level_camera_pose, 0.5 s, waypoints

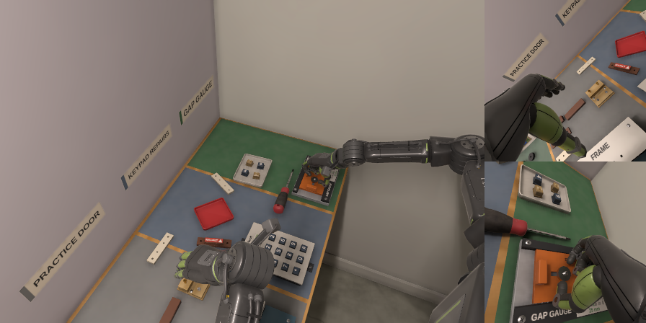R 259 918 806, 0 100 -2, -65 2 76, 19, tips 17 23 107, 17 71 108, 6 43 74, -10 41 65, -22 39 59. L -64 703 337, 0 100 0, 81 0 -58, 96, tips 15 12 123, 21 -106 124, 4 -106 125, -13 -107 122, -28 -104 102. Base. Camera 1803, 0 71 70, 100 0 0
R565730452500600498435502576019t500500500i500500500m500500500r500500500l500500500 L484676334500600500581500442096t500500500i500500500m500500500r500500500l500500500 B500500500

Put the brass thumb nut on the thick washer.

R565720452500600499435501576019r500500501l500500501
